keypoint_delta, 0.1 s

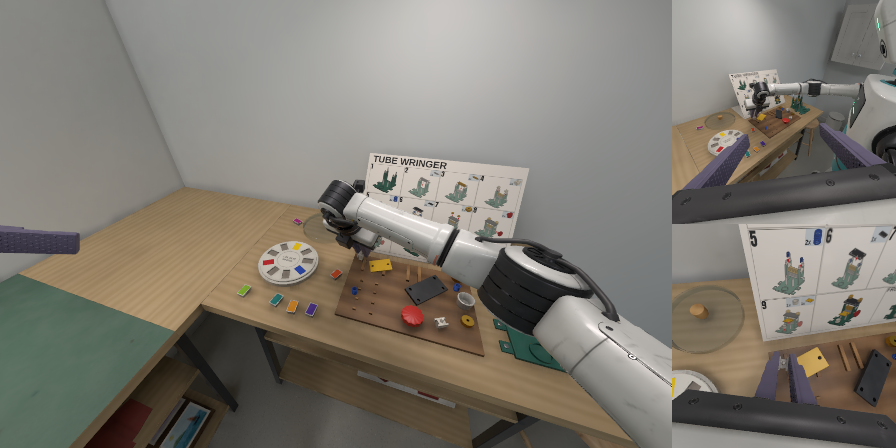R 76 436 477, 28 87 41, 82 0 -57, 17. L -277 148 134, 86 38 35, 45 -25 -85, 128. Base. Camera 490, 0 58 81, 100 0 0

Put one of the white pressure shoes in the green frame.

R532472494501511476474511495 L500500500 B500500500
